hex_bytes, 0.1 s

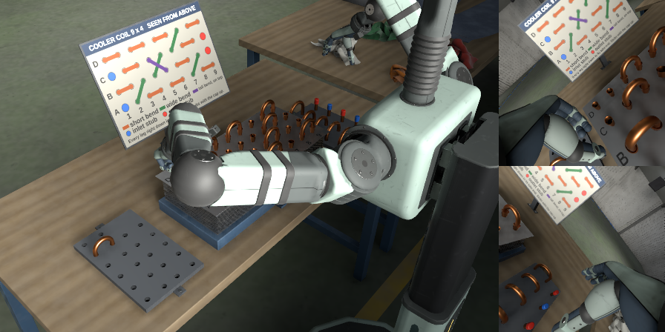R 275 722 1434, -1 100 0, -76 0 65, 81, tips 13 -10 103, 18 89 104, 3 90 105, -11 90 102. L -176 792 964, 16 98 10, 73 -5 -68, 18, tips 13 -4 104, 16 -35 97, 4 -34 94, -8 -27 57. Base. Camera 1838, 0 63 78, 100 0 0

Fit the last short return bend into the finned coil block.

8008008008008008000008008008008008008008008008008008008006F979083680B809804C42800800800800800800800800800800800800800800800
